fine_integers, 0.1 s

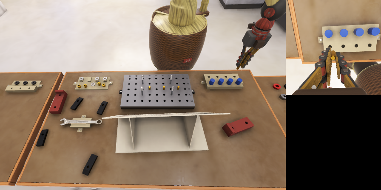R 427 174 131, 1 1 -100, -33 -94 -2, 9. Base. Camera 858 -497 709, -57 15 -81, 31 95 -4
42737,17447,13096,-30814,5307,-160,879,0,0,0

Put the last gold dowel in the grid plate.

42008,12941,16064,-30911,5327,-99,650,-2,2,1
